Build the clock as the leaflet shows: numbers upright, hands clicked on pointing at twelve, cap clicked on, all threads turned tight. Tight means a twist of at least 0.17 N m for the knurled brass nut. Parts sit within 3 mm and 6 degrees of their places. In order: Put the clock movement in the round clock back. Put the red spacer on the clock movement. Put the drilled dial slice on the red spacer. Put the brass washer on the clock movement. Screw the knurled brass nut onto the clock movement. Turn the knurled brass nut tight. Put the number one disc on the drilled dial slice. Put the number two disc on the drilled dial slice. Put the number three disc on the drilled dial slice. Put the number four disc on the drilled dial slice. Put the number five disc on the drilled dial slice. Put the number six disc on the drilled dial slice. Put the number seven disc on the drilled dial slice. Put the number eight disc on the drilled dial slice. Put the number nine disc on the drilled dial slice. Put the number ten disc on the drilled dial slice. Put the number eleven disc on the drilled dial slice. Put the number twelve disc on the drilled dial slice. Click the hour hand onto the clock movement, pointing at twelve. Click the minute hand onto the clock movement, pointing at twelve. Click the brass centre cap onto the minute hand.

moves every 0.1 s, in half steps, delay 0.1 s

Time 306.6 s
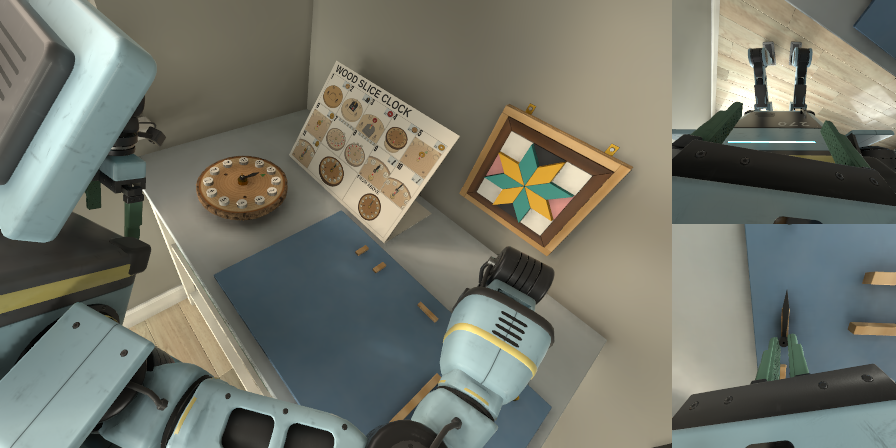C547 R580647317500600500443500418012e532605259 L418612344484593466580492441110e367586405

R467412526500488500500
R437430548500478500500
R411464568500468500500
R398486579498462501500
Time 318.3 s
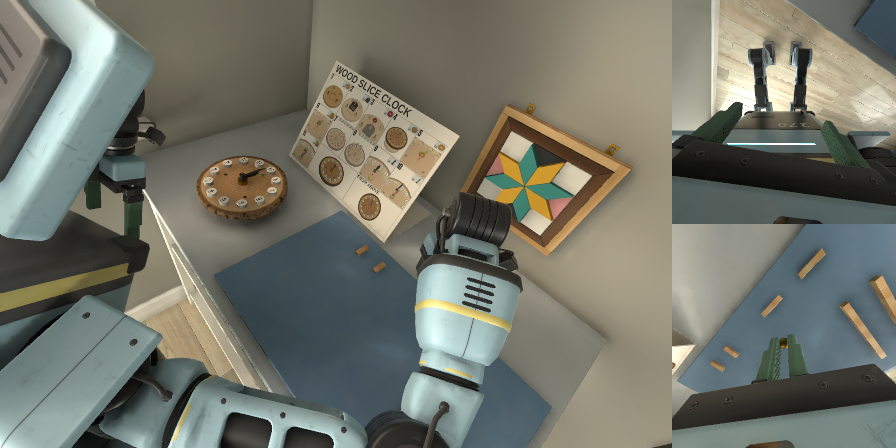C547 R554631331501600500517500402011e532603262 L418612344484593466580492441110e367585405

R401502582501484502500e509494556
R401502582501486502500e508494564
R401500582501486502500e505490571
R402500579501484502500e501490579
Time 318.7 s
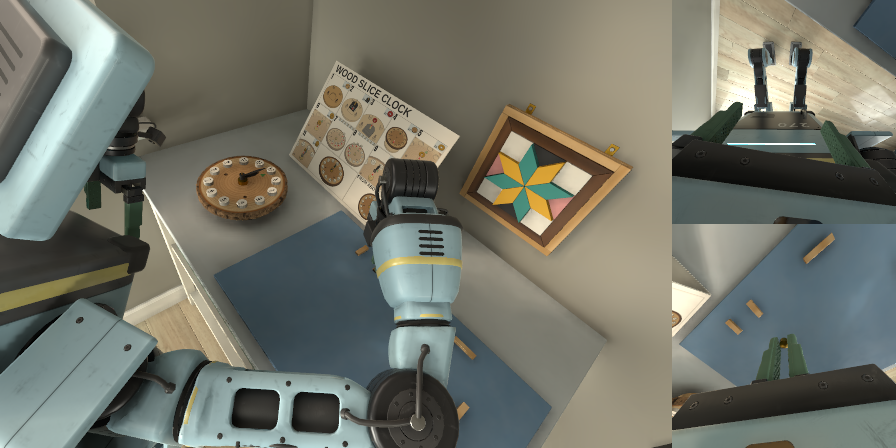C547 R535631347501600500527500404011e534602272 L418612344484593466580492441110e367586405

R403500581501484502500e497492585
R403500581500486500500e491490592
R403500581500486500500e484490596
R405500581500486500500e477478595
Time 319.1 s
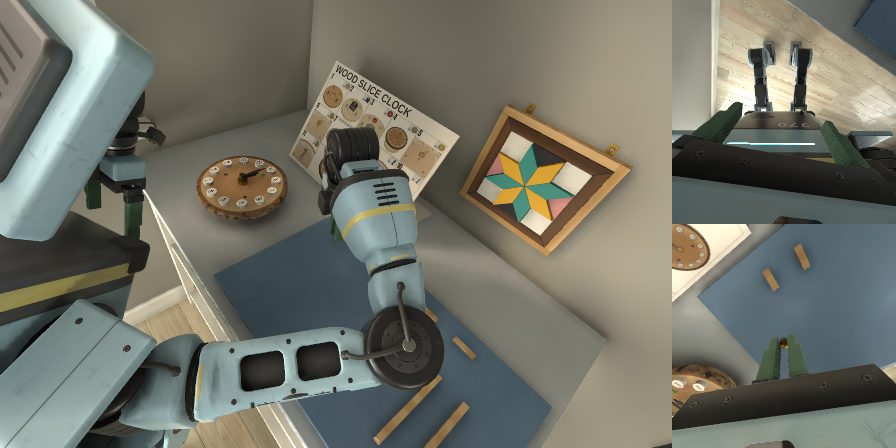C547 R514631364501600500538500407011e533600291 L418612344484593466580492441110e367586405

R404502579500486500500e470476593
R404498579501484502500e462476595
R403498581501484502500
R403500581502486499500
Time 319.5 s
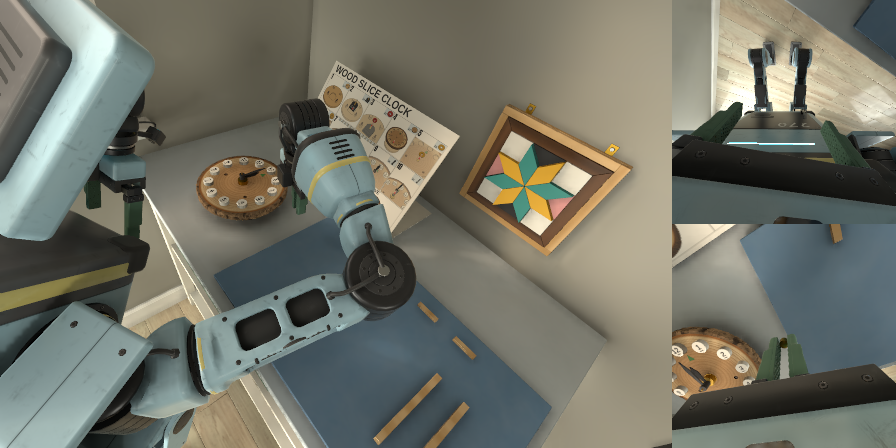C547 R493631382500600499548500412011e526595312 L418611344484593466580492441110e367585405

R402502579502486499500
R402500579503486501500
R406500578501486502500
R411502574500486500500
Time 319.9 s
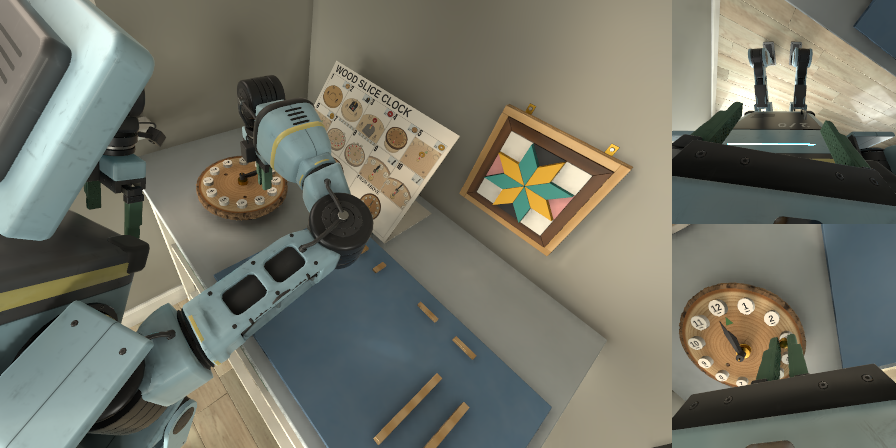C547 R471631399500600500557500418011e513594333 L418612344484593466580492441110e367586405

R430504558502488499500
R453506540502492499500
R478506520
hold
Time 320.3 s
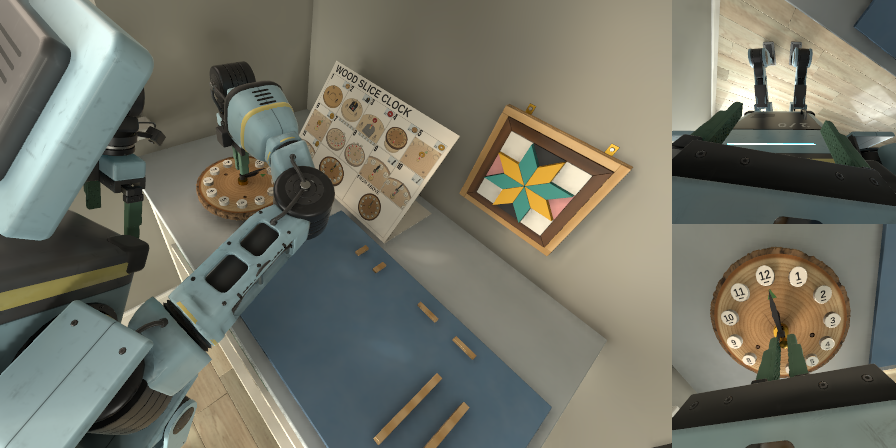C547 R458632410500600500563500422011e498593346 L418612344484593466580492441110e367586405

hold
hold
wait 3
R503502501
R503506503
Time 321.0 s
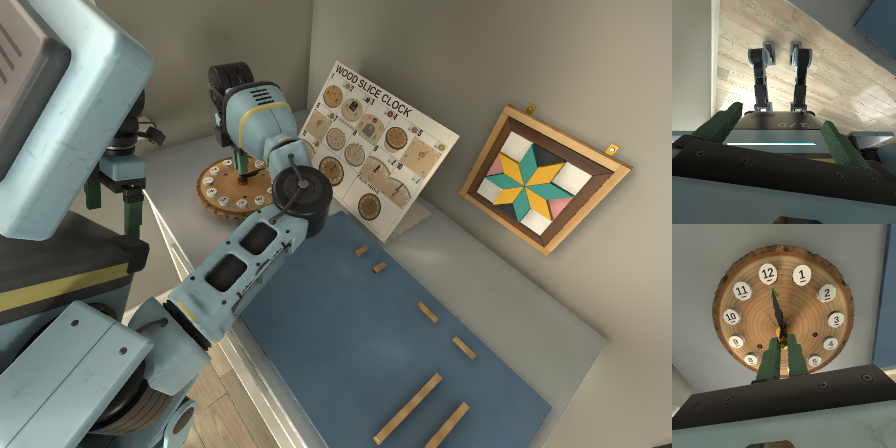C547 R457632410500600500563500422011e498593346 L418612344484593466580492441110e367586405

R503514501
R500518500
R500518500
R501520502
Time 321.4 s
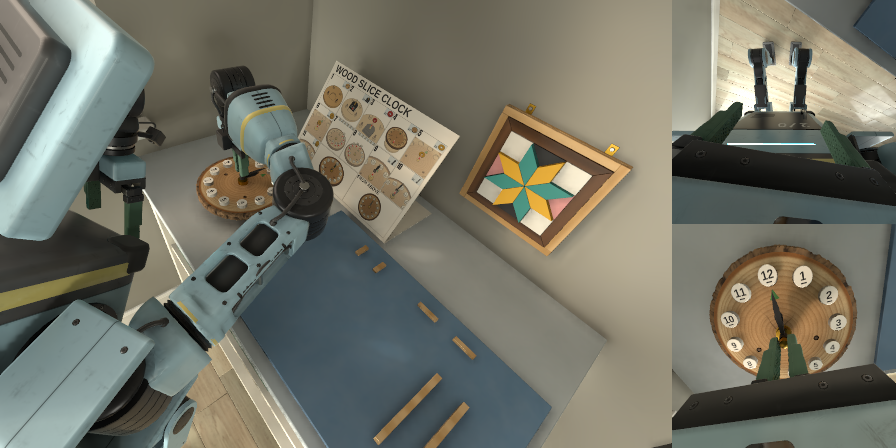C547 R458634411500600500563500422011e498594346 L418612344484593466580492441110e367586405

hold
hold
hold
R503510501e500494500
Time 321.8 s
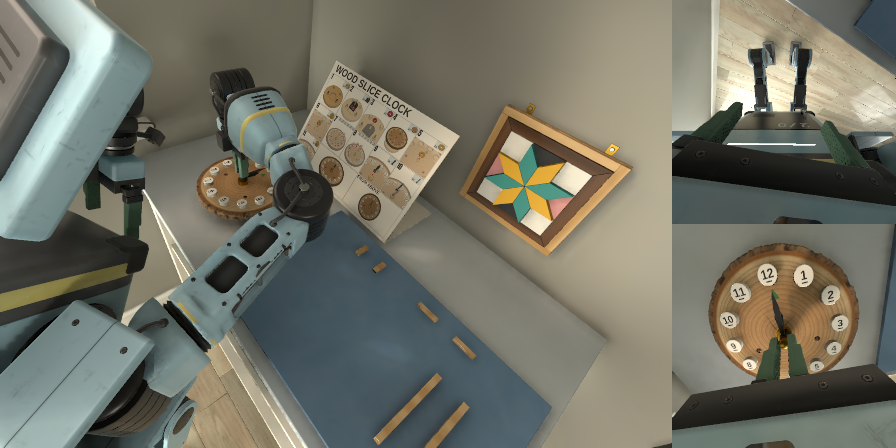C547 R458635411500600501563500422011e498595346 L418612344484593466580492441110e367586405

R503506501e501492497
R503500501e500500500
R503496501
hold
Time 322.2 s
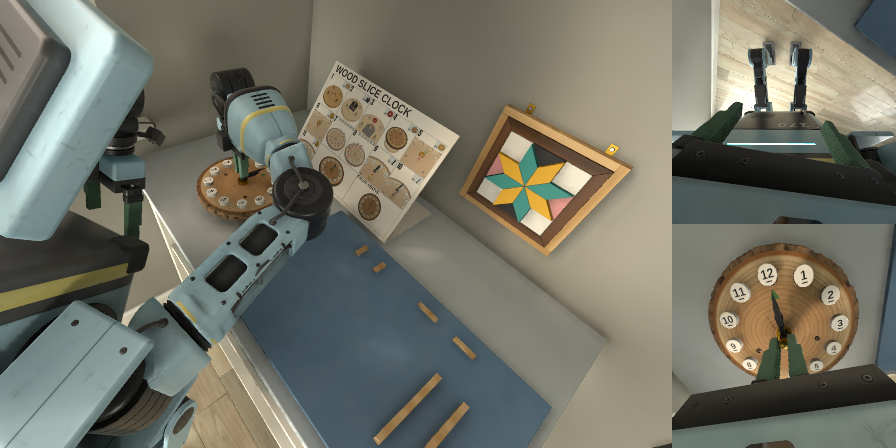C547 R458635411500600500563500423011e498594346 L418612344484593466580492441110e367586405

hold
R500496500
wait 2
R500496500500500500512
hold
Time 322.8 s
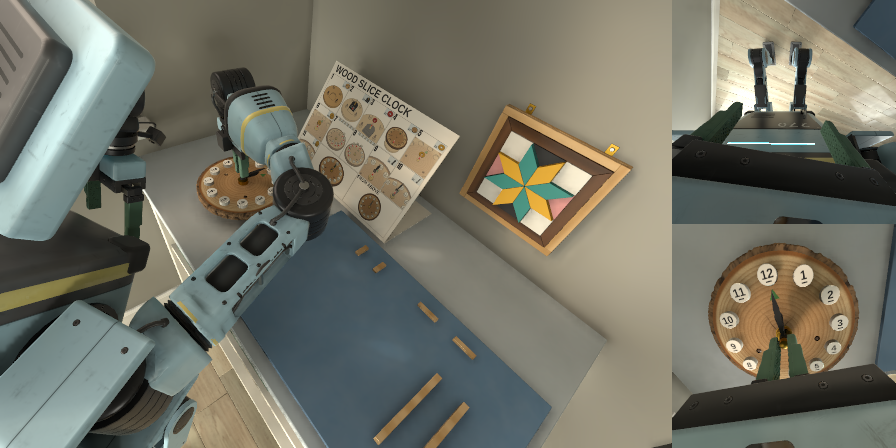C547 R458635411500600500563500422012e498594346 L418612344484593466580492441110e367586405

R500498500
hold
R500490500
R500468500
R497442497500500500540e492458497
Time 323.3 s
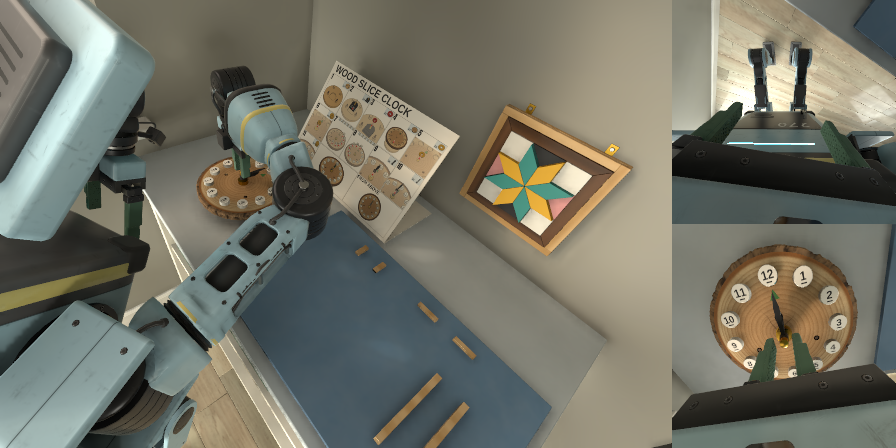C547 R458633411500600500563500422023e498593346 L418612344484593466580492441110e367586405

R491418493500500500540e483436494
R481408486500500500540e481436490
R468414474500500500540
R464430469500500500540
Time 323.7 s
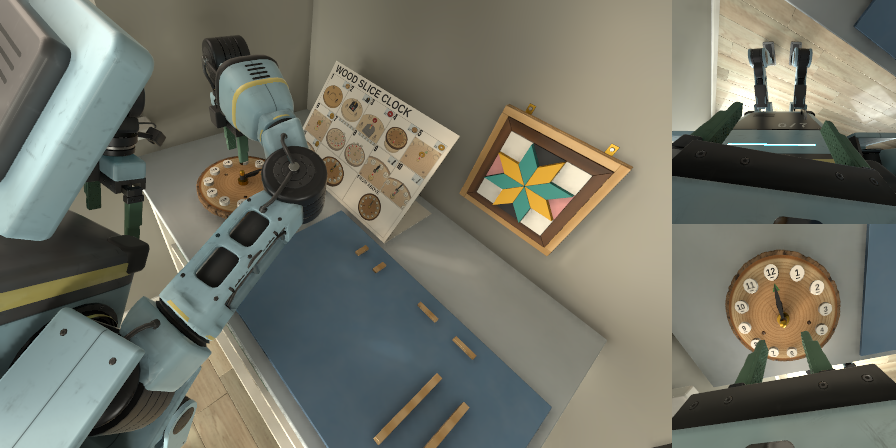C547 R456617409500600500563500422054e495582345 L418612344484593466580492441110e367586405

R467452472500500500540
R478472483500500500527
R491488493
hold
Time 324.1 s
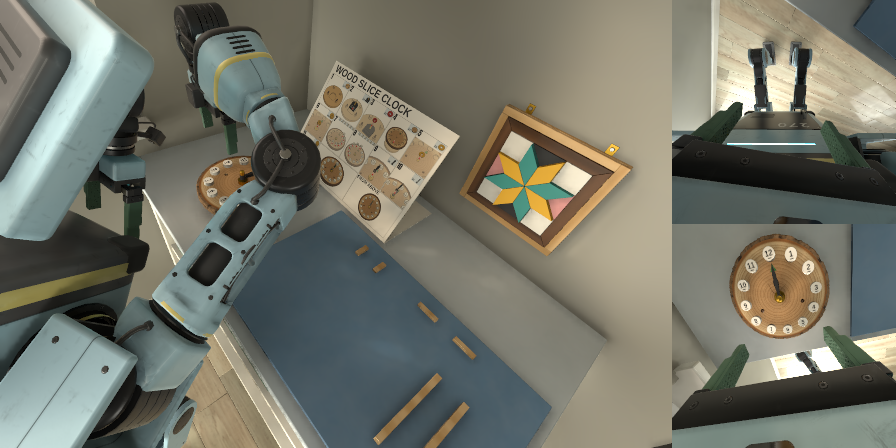C547 R449606404500600501563500422110e492576344 L418612344484593466580492441110e367586405

hold
hold
hold
hold
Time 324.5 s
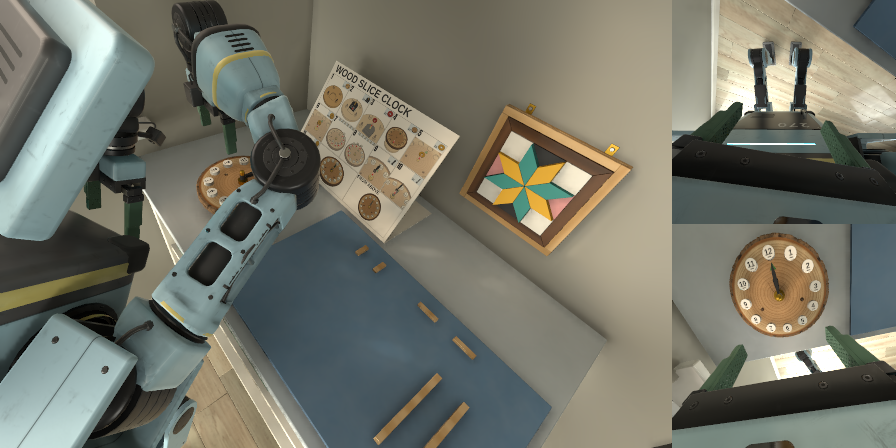C547 R449605403500600500563500422110e492575344 L418612344484593466580492441110e367586405

hold
hold
hold
hold
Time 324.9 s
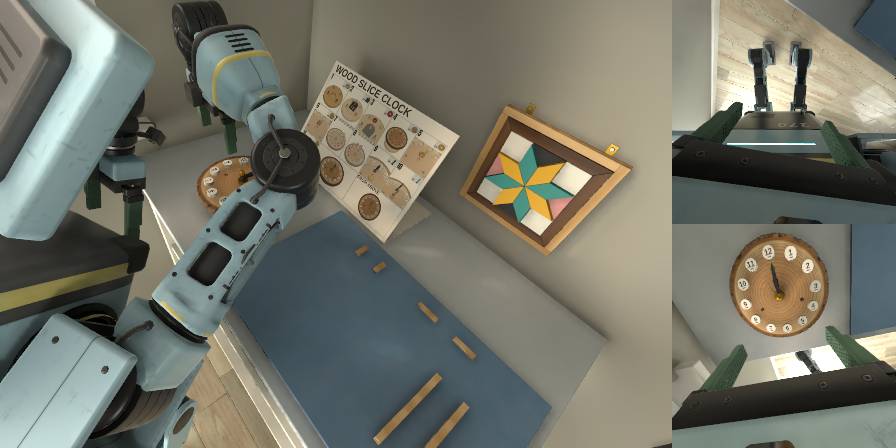C547 R449605403500600500563500422110e492576344 L418612344484593466580492441110e367586405

done
